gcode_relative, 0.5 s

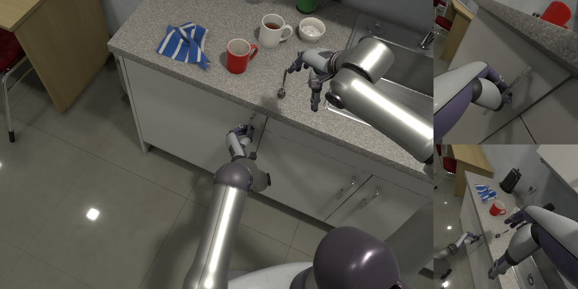R 485 -210 1169, 0 0 -100, 100 0 0, 106, tips 16 -12 136, 28 115 137, 5 116 138, -18 116 134. L 632 -176 740, 52 -81 -26, -85 -53 -1, 0, tips 17 -47 136, 23 -56 136, 6 -53 136, -12 -56 135. Camera 8 218 1911, 44 -19 -88, -29 -95 6

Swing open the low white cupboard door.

T1 G91 G1 X0.1 Y0.2 Z0.0
T2 G91 G1 X-36.4 Y41.2 Z0.1 A0.0 B0.2 C-3.6 S0.0
T2 M100 (ring) 1.0 0.7 0.3
